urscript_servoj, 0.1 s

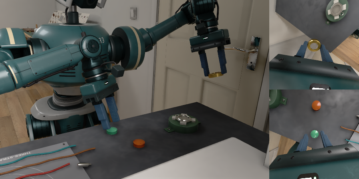R joints 87 26 -76 126 -102 94 64, 362 -19 34, 28 19 -94, 56 -83 0, 42. L joints -20 119 41 117 106 -82 152, 417 320 152, 32 8 -94, -89 -30 -33, 45. Torso joints 250. Base. Camera 910 -293 336, -80 51 -32, 53 85 3
servoj([1.5199, 0.4605, -1.3182, 2.2077, -1.7877, 1.6393, 1.1185]) # right
rq_move(157) # right
servoj([-0.3413, 2.0796, 0.7139, 2.0352, 1.8556, -1.4355, 2.6475]) # left
rq_move(152) # left
set_torso([0.250])
set_base([0.000, 0.000, 0.0000])

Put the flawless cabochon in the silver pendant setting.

servoj([1.4967, 0.4590, -1.3430, 2.1994, -1.8252, 1.6213, 1.1111]) # right
rq_move(166) # left
